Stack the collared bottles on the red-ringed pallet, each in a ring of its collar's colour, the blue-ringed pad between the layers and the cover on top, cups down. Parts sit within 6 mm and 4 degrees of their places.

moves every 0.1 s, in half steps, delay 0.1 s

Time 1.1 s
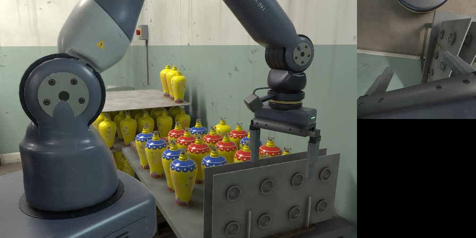C514 R556564399501600500429501570110e504440382

hold
B501502499
B502507497
B504514494
B506522491
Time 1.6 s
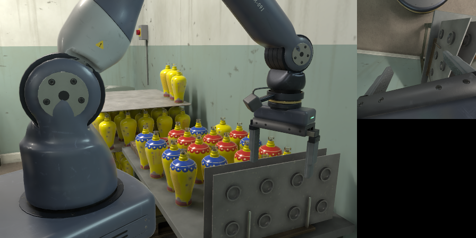C514 R555564400500600500429500571110e503440384

B508529488
B509535485
B511541482
B513547480
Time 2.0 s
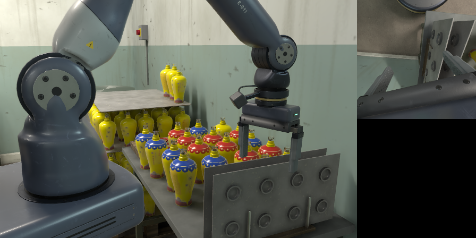C514 R549564409500600500432500574110e496440395

B515552478
B516557476
B518561473
B519564472
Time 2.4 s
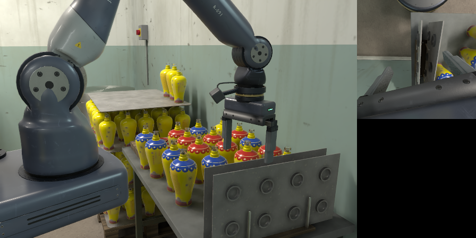C514 R540564424501600500438500579110e487440414

B519565472
B519567471
B520568470
B520569470
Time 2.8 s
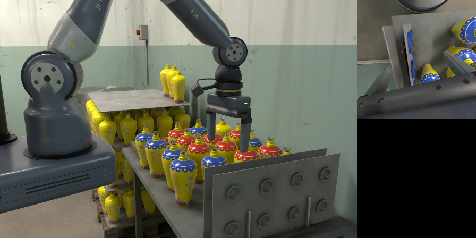C514 R531564442501600500445500584110e478440437

R500500500 B519567471
B519565472
B519565472
B518562473
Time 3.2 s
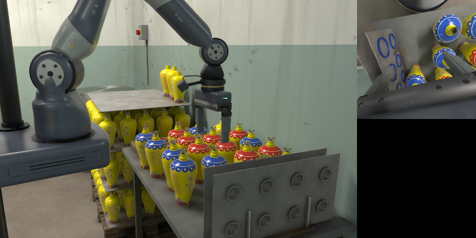C514 R524564461500600500453500588110e470440461

B516557476
B515554477
B514549479
B513544481
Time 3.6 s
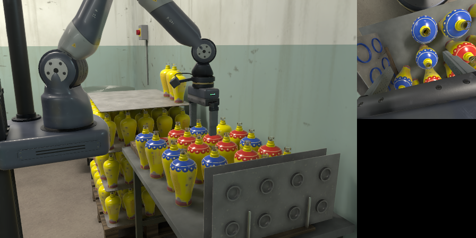C514 R520564478500600500459501591110e466440481

B510537484
B508530487
B507525489
B505517493
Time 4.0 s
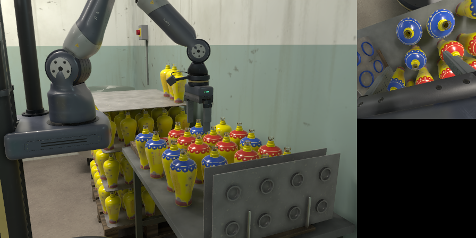C514 R518564487500600500463501593110e464440493

B503510495
hold
hold
hold
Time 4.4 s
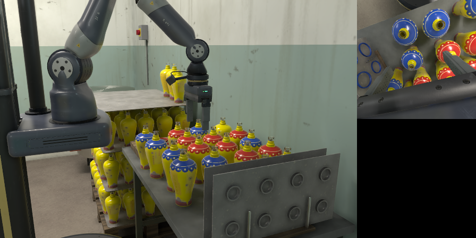C514 R518564489500600500464501593110e464440495

hold
R496500514500496500460
R492502529500492500460
R486504552501488498460
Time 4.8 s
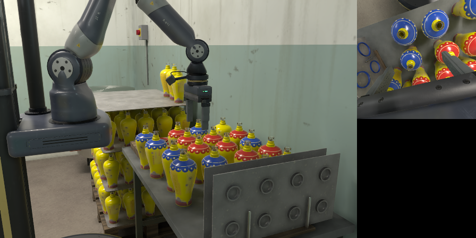C514 R517564492500600500461500592097e464440496

R482508574501486496460
R479508592503486497460
R478508598503486495500
R478510598504490493500
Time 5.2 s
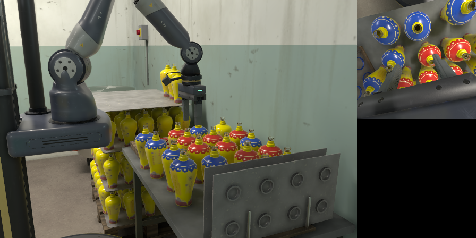C514 R513566511503600501452501588061e462439505

R480510598506496491500
R479510600507500489500
R479510602507500489500
R477510600509498490500
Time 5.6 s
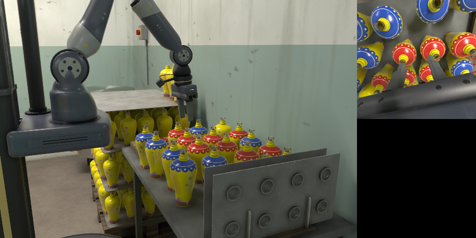C514 R509569533511599505450501587048e460439515

R480512598508496492500
R480514598506492493500
R480516598503488495500
R479520592503484497500
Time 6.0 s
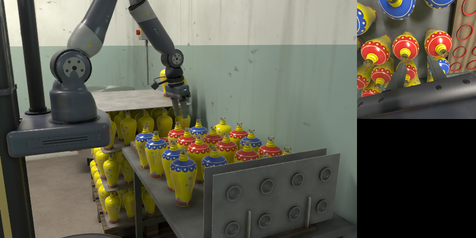C514 R505572555516598509445501584048e459442527

R481522578502484499500
R485522554502488501500
R492518531502492501500
R497510512
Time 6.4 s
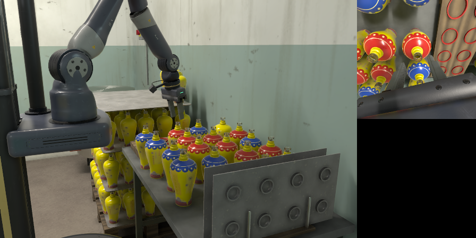C514 R502577568515598512438500578048e460446535

R499502502
hold
hold
hold
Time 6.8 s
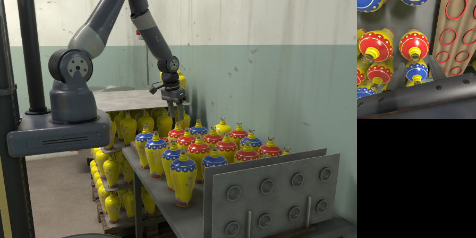C514 R502577568515598512437500578048e460446535

hold
R499498496
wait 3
R502518501
R501536502
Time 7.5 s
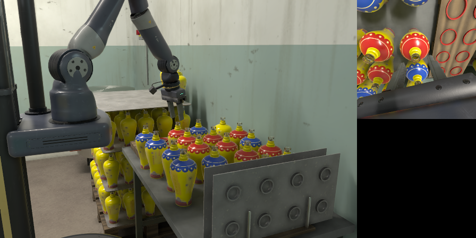C514 R502578568515598512437500578048e461447536

R501540502
R500530500
R499516498
hold
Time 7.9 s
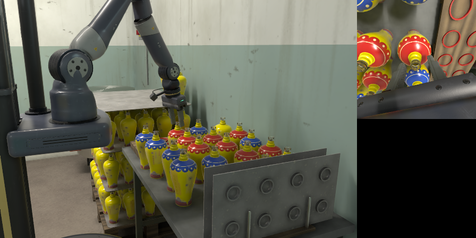C514 R502585569515598512437500578048e465451539

hold
hold
R501498498500500500460
R501498498500500500460
R501498498500500500460
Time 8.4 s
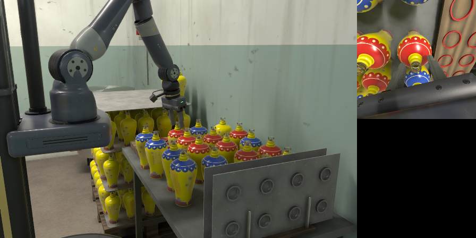C514 R502585569515598512437500578040e465451539

R498498499500500500464
hold
hold
hold
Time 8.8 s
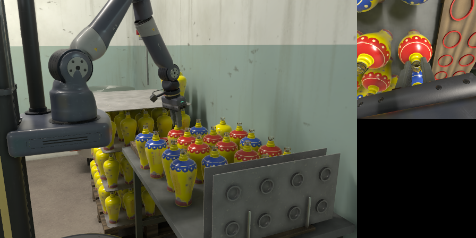C514 R502585569515598512437500578021e465451539

hold
R501492498
R501480498
R499454504
R496428514501496498500
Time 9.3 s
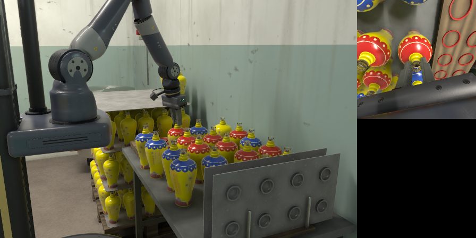C514 R502581569515598512437500578021e462448537

R494416531501492498500
R492416552500488500500
R493432573502486501500
R496454590502484501500
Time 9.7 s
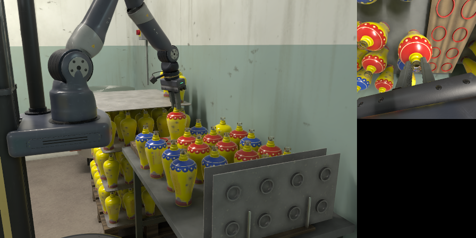C514 R501564580514598513431500573021e453442535

R503478598500484500500
R510494602501486498500
R517506600502488499500
R523510599502490501500
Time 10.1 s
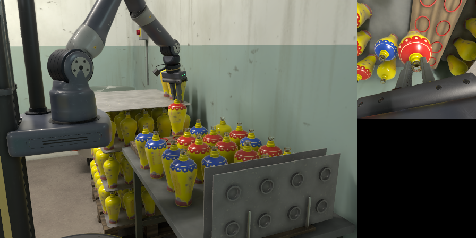C514 R503562602513598514424501565021e454449545

R532510598502492501500
R541510594
R548512592501496498500
R555514587
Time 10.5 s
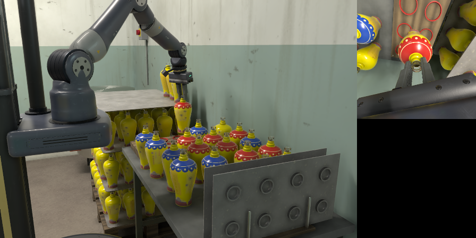C514 R512566623512598514421500561021e460463558

R559516580
R559520572
R548520552
R531520531
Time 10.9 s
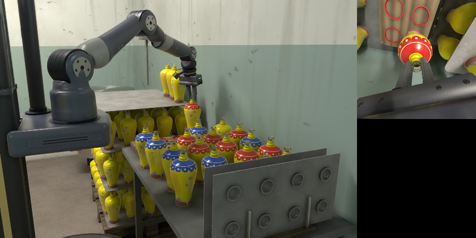C514 R524571639512598514421501561021e468485567

R515512514
hold
R501496498502502501500
hold
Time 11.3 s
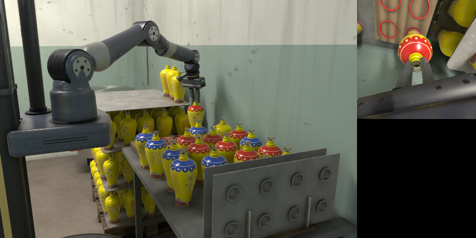C514 R526573641512598515421500561021e469489568

R501496498
hold
hold
R503506497
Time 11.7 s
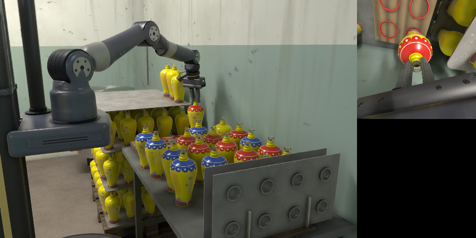C514 R526573641512598515421500562020e469490568

R505516495
R505520495
R501514498
R499508498
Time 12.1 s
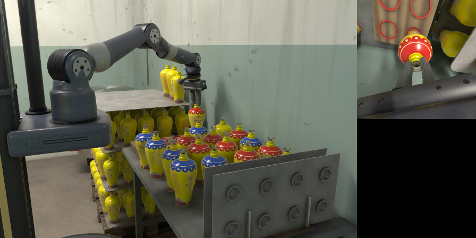C514 R527577640512598515421500562021e470492568

hold
hold
R499504498500500500527
hold
hold
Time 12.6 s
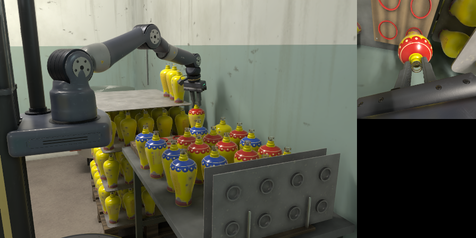C514 R527578640512598515421500562033e470493569

hold
hold
hold
R499490498
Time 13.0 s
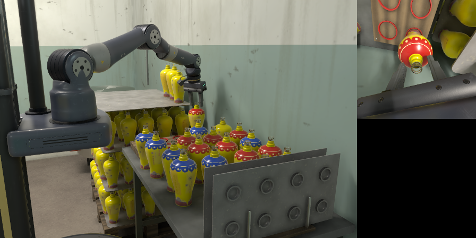C514 R527578640512598515421500562047e470493569

R497478495
R497464479
R494454453498504499500
R488454428498506501500
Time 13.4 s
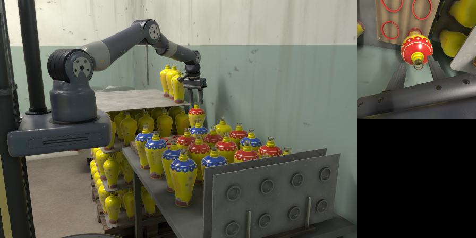C514 R526571636512598515422500563047e469484565

R483468408497508503500
R484484398497510503500
R484496396495510503500
R485502394495510505500
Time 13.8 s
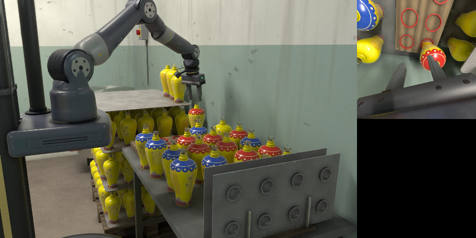C514 R523567615511599512426500568047e467466555

R483504396494512507500
R483506394492512508500
R483506394492512508500
R483506394492514506500
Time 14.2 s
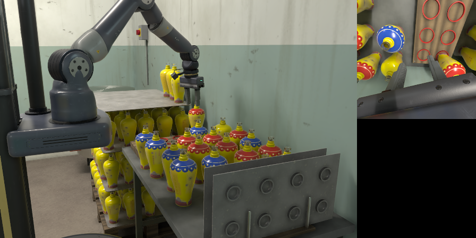C514 R519569592507600506433500574047e466457545

R483504396494516507500
R483506396494516507500
R484506396495516505500
R485508394497518503500
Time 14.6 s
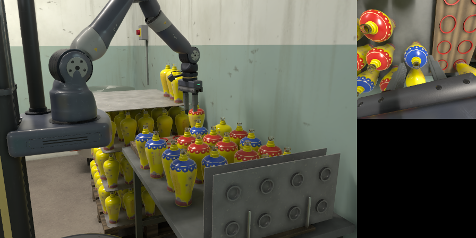C514 R515570570503600502442500582047e466450535

R484508396497518503500
R485512403497518503500
R485518409498518501500
R490522431500516500500
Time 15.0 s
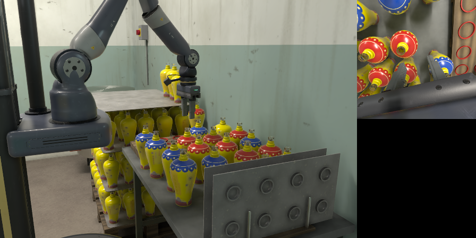C514 R512573549501600500454500589047e467447526

R493522457500510500500
R497516481
R498508491
hold
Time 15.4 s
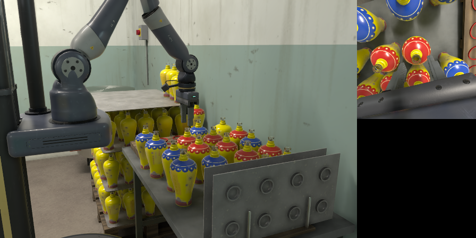C514 R511577543501600500458500591047e469447524

hold
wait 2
R498520499
R498538499
R500540500
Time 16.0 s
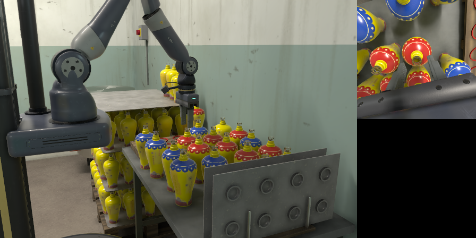C514 R511581543501600500458500591047e471450525

R500530500
R498516499
hold
hold
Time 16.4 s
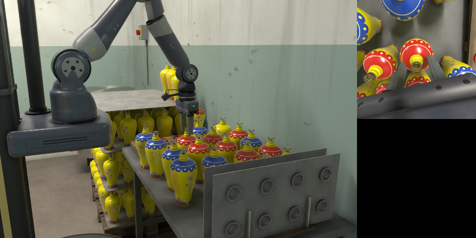C514 R511586543501600500458500591047e474452526

hold
R501498498500502500460
R501498498500502500460
R498498499500500500460
R498500499500500500462
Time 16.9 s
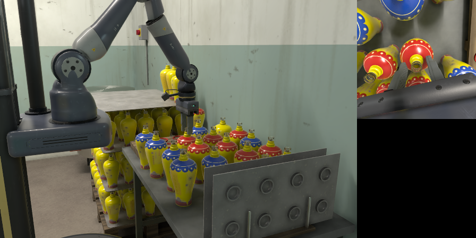C514 R511586543501600500459500591033e474452526

hold
hold
hold
hold
R498492499
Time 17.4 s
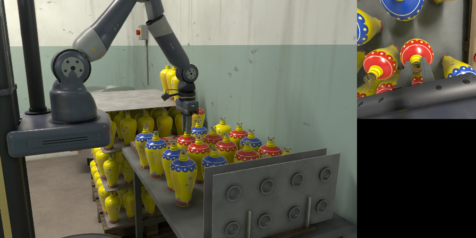C514 R511586543501600500458500591020e474452526

R498478501500498500500
R491458516500494500500
R479440538500488500500
R467438560500482500500
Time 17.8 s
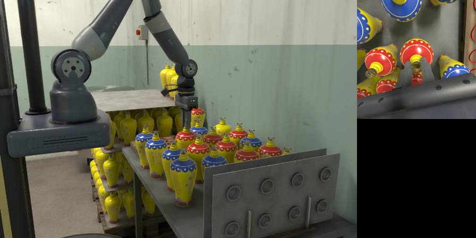C514 R509578547500600500454500589020e468448527

R461450576500476500500
R461464589500474500500
R465474598502474499500
R470482604502474499500
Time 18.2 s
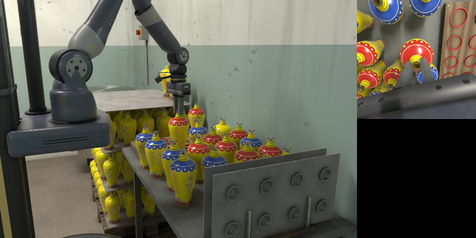C514 R501569566501600500438501579020e459445534

R474490605500474500500
R481494602500478500500
R488496605502480501500
R494498606502482501500
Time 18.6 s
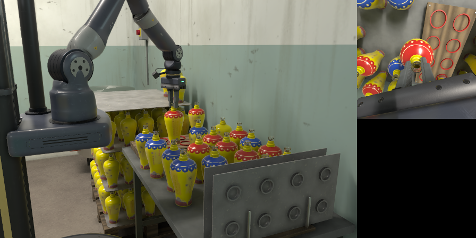C514 R497568590501600500426501567020e456450545

R500500606502484501500
R506502607502486501500
R513504605501488498500
R518506602501490498500
